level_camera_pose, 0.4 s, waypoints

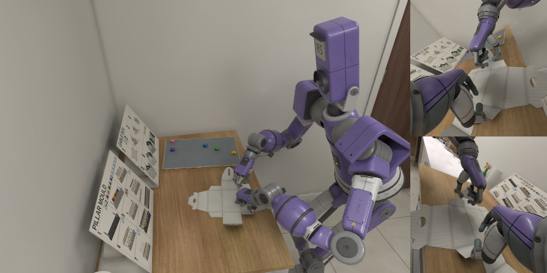R 148 915 994, -10 99 -10, -65 -14 -75, 10, tips 18 29 106, 17 65 108, 6 44 74, -10 41 66. L 146 916 861, -9 99 10, 61 13 -78, 11, tips 17 -28 106, 18 -65 107, 6 -44 74, -10 -40 66. Base. Camera 948, -2 54 84, 100 3 0
R537729499490599490435486425010t500500500i500500500m500500500r500500500 L536729465491599510561513422011t500500500i500500500m500500500r500500500 B500500500

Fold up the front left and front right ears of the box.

R538728502495599490461489409010t500501500 L537729462496599510535511407011r500500499
